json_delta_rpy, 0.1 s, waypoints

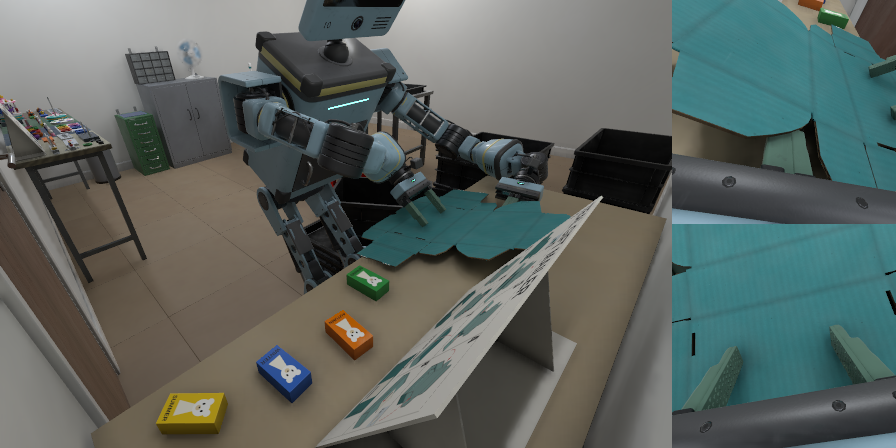R 458 23 24, 77 3 -64, 4 -100 0, 88. L 605 142 26, 3 -93 -36, -100 -3 -1, 0. Base. Camera 870 -717 478, -64 58 -50, 69 72 -5

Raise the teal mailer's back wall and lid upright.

{"right": {"position": {"x": 0.0, "y": 0.0, "z": -10.0}, "rotation": {"roll": 0.1, "pitch": 0.5, "yaw": 0.1}}, "left": {"position": {"x": 0.3, "y": -0.6, "z": 0.5}, "rotation": {"roll": 0.2, "pitch": -0.2, "yaw": 0.0}}, "base": {"forward": -0.3, "left": -0.3, "turn_left": 0.0}}
